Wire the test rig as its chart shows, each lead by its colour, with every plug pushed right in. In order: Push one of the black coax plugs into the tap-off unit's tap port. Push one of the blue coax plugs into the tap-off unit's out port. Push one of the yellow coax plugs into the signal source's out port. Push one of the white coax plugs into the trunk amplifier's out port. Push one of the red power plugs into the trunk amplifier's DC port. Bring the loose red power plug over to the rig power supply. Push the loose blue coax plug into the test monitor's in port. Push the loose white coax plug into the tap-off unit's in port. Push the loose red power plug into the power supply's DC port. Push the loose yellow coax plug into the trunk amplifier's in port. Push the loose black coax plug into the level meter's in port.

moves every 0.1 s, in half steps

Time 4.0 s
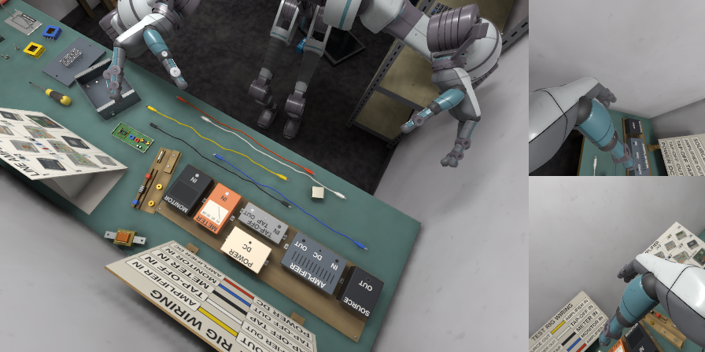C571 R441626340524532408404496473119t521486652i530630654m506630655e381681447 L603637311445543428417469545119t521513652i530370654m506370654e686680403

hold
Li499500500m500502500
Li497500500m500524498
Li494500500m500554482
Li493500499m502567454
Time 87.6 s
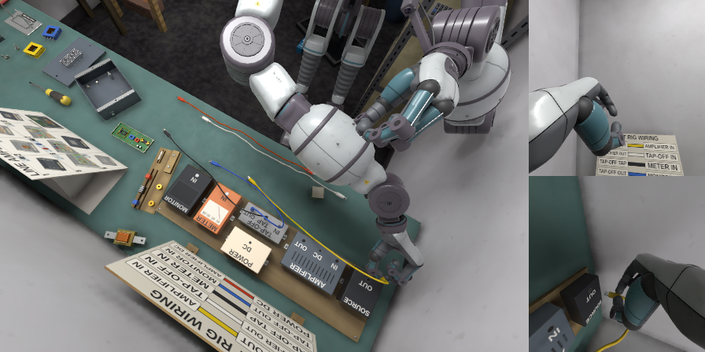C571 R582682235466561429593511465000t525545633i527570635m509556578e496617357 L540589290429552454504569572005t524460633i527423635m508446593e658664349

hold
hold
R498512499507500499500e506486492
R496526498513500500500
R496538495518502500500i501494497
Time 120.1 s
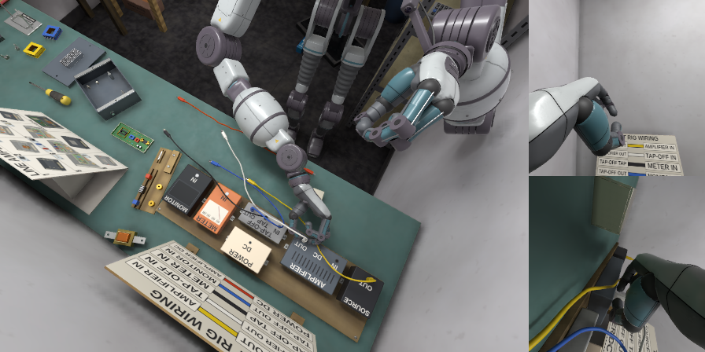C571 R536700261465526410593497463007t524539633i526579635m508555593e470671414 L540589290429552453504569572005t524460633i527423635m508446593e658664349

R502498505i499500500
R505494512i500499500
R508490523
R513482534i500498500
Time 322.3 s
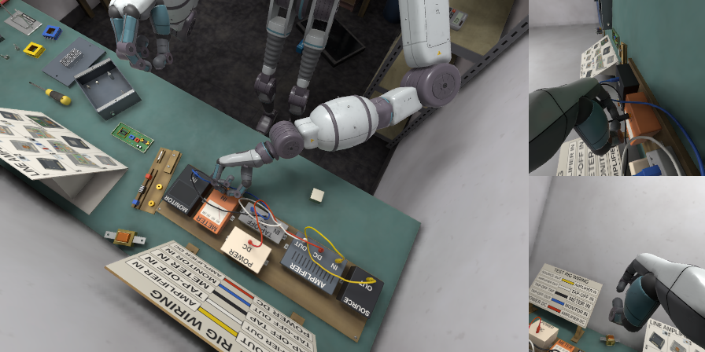C571 R450608336504573432463438431005t524540633i526577635m509554593e429677454 L476694296465547419593505463000t524457633i528433636m509445586e625654366

Lt502487494i502513493m500500496
Lm500500496
L502504501t502485493i503515492m500500496
L504510502i501515491m500500496
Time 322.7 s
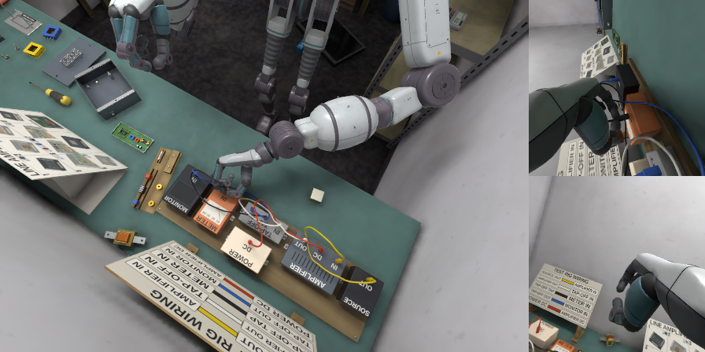C571 R450608336504573432463438431005t524540633i526577635m509554593e429677454 L475694296465547419593505463000t524456633i530432636m509445582e625654366

L504514502t502485492m500499497
L503516499i503516491
L501520498
L501524498
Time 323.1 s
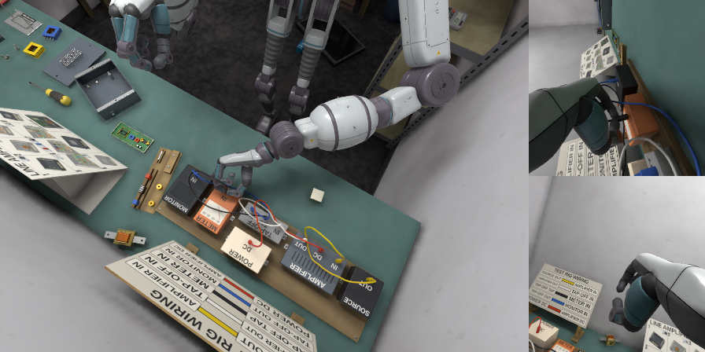C571 R450608336504573432463438431005t524540633i526577635m509554593e429677454 L476695297465547419593506463000t523455632i527432636m509444579e625655367

L503526499
L504524497
L504524497
L504526497
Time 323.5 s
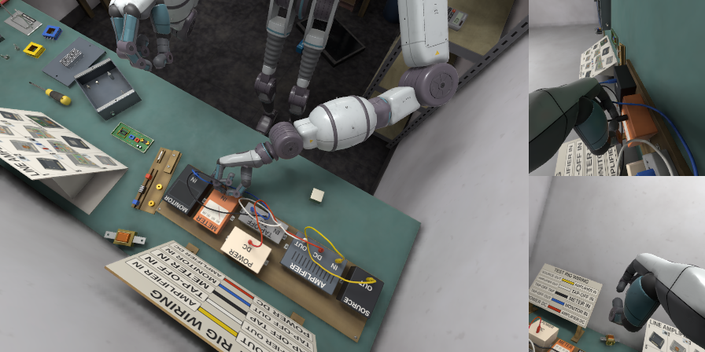C571 R450608337504573432463438431005t524540633i526577635m509554593e429677454 L475696297465547419593506463000t521455632i527432636m509444579e624656367

L504528497
hold
L506520497
L506512497
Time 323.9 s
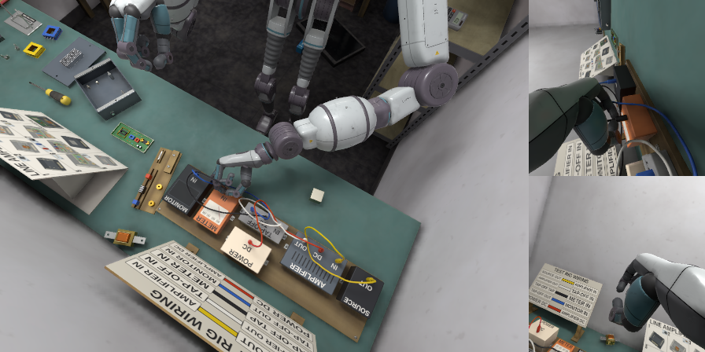C571 R450608337504573432463438431005t524540633i526577635m509554593e429677455 L475696297465548419593506463000t520455632i527432636m509444579e624656367

L506510497
hold
L505510498
hold
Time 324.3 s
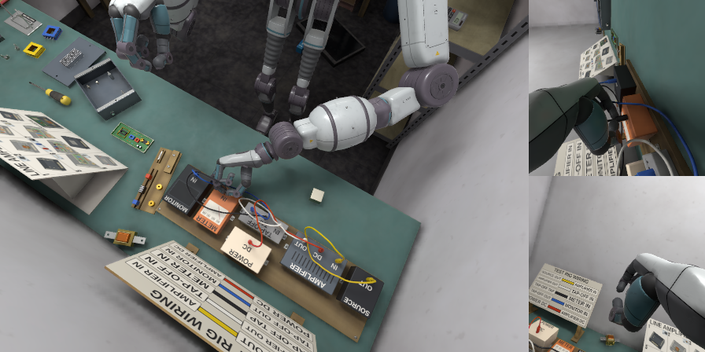C571 R450608336504573432463438431005t524540633i526577635m509554593e429677454 L475696297465548419593505463000t521455632i527432636m509444579e624656367

hold
Lt505486494i503515491
Lt504493497i502507494m500501504
Lt503504500i499494498m500502509
Lt503511501i498487499m500500510
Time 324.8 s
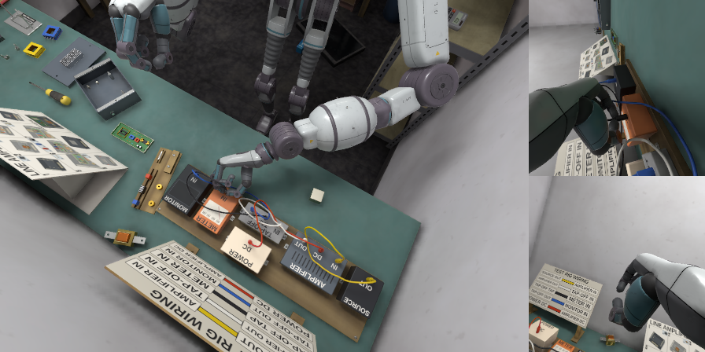C571 R450608336504573432463438431005t524540633i526577635m509554593e429677454 L476697297466548419593505463000t522456632i527428635m509446585e625656367

Lt503512501i498485500m500500508
Lt501511502i498488500m500499509
L498498499t500504501i499495500m499500507
Li500500501m499500506
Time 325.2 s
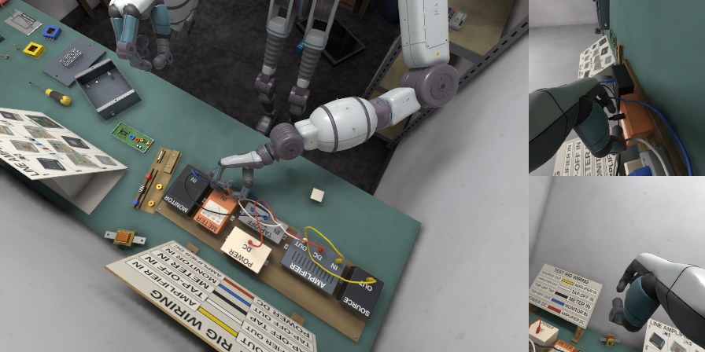C571 R450608336504573432464438431005t524540633i526577635m509554593e429677454 L476697296465547419593505463017t524468634i525415635m508446594e625656367

Li500501501
L500500500i500501500m500499502
L499500502m500499501
L502496508
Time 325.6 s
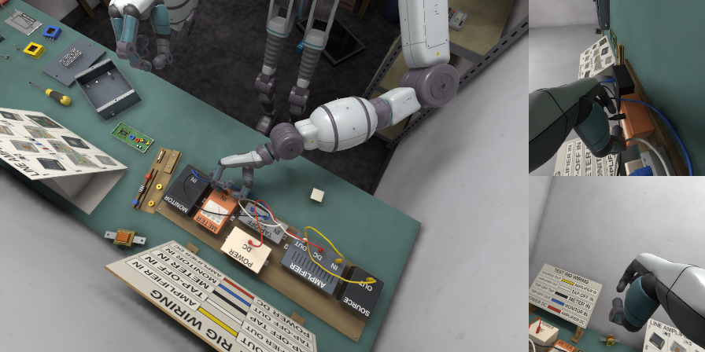C571 R450608336504573432464438431005t524540633i526577635m509554593e429677454 L476697297465547419593505463016t524468634i525416635m508446596e625656367

L505492516m500499500
L511488526m500500499
L516482538m500500498
L522472548m500500497
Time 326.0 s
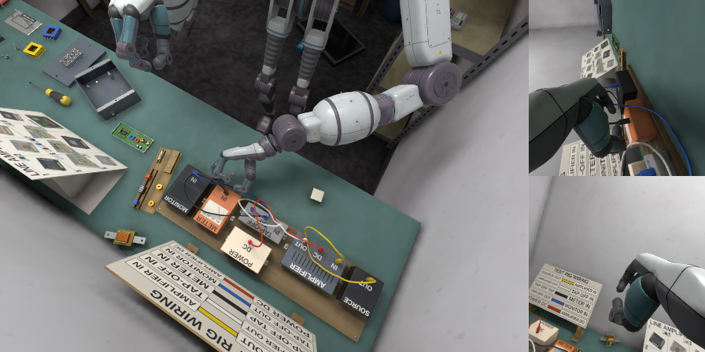C571 R450608336504573432463438431005t524540633i526577635m509554593e429677454 L478693303465547419593505463016t524468634i525416635m508445595e628657369

L526460553
L529452556
L531444557
L531438557
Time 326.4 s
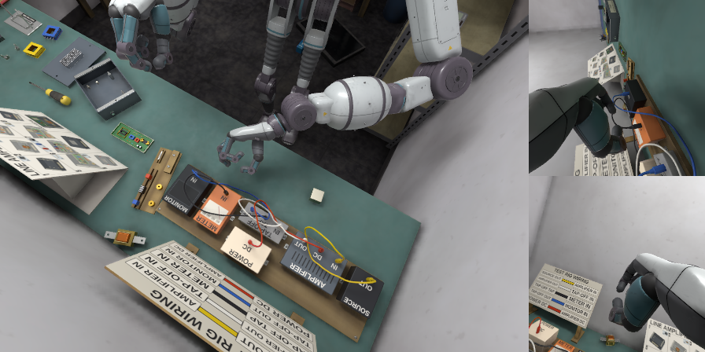C571 R450608336504573432464438431005t524540633i526577635m509554593e429677454 L484683314465547419593505463016t524468634i525416635m508445593e636656373

L532438555
L529444547
L525454538
L517468527
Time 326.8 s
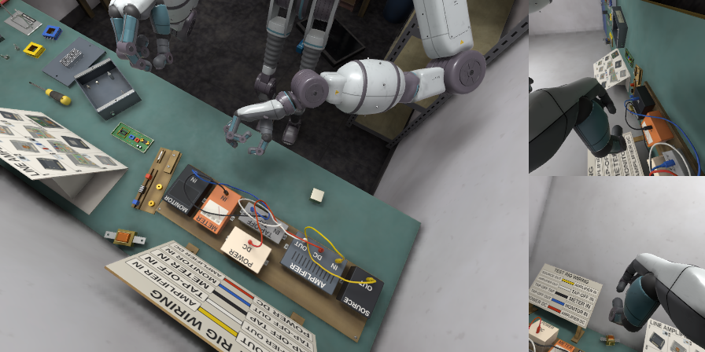C571 R450608336504573432464438431005t524540633i526577635m509554593e429677454 L490672323465547419593505463016t524468634i525416635m508445593e644652375

L511480517
L504492509
hold
hold
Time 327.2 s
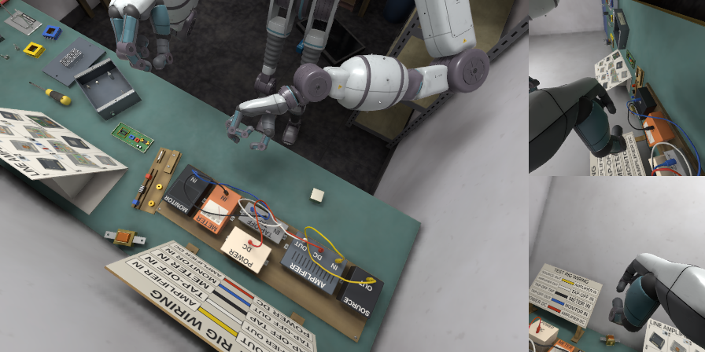C571 R450608336504573432463438431005t524540633i526577635m509554593e429677454 L491670325465547419593505463016t524468634i525416635m508445593e645651376

hold
hold
hold
hold
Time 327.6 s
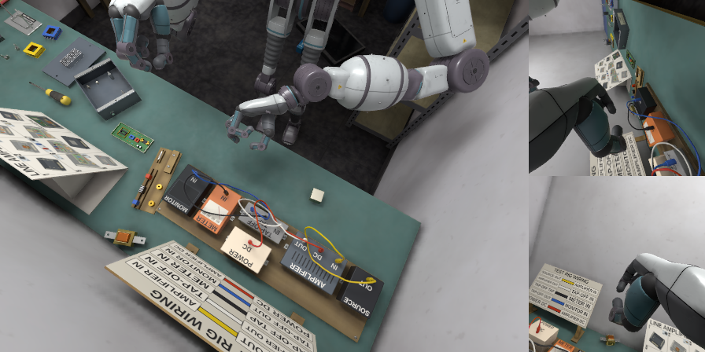C571 R450608336504573432463438431005t524540633i526577635m509554593e429677454 L491670325465547419593505463016t524468634i525416635m508445593e645651376

hold
hold
hold
hold
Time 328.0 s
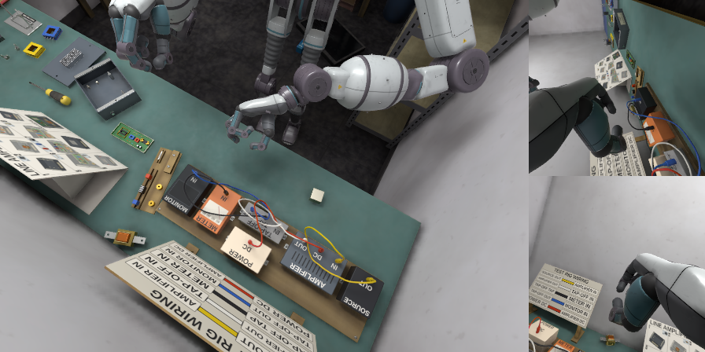C571 R450608336504573432463438431005t524540633i526577635m509554593e429677454 L491670325465547419593505463016t524468634i525416635m508445593e645651376

done
